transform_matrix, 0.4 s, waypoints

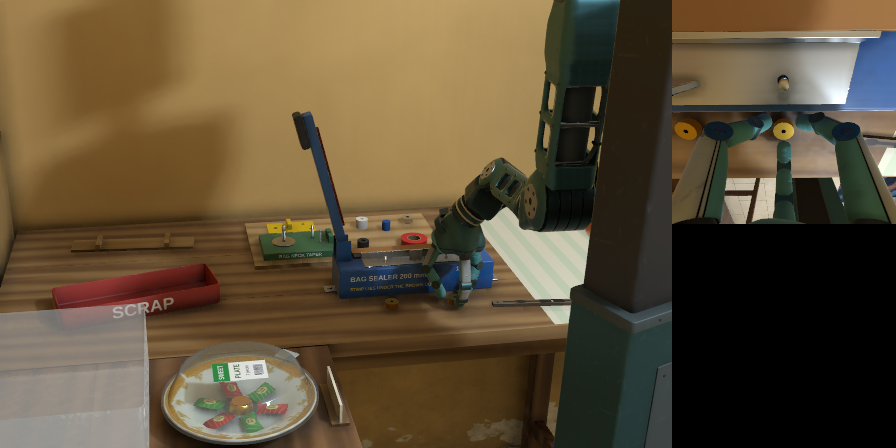R 380 -57 22, -1 0 -100, -78 -63 1, 34, tips 0 -26 153, 22 12 153, -22 13 153. Base. Camera -856 953 834, 79 -48 -39, -51 -86 1
matrix: 0.630 -0.776 -0.006 0.380 -0.776 -0.630 -0.002 -0.057 -0.002 0.006 -1.000 0.022; gripper: 0.034; thumb: 0.000 -0.026 0.153; index: 0.022 0.012 0.153; middle: -0.022 0.013 0.153
base: 0.000 0.000 0.000

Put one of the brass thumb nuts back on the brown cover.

matrix: 0.630 -0.776 0.005 0.380 -0.776 -0.630 -0.001 -0.057 0.004 -0.003 -1.000 0.015; gripper: 0.032; thumb: 0.000 -0.022 0.153; index: 0.019 0.011 0.153; middle: -0.019 0.011 0.153
base: -0.001 0.000 -0.001
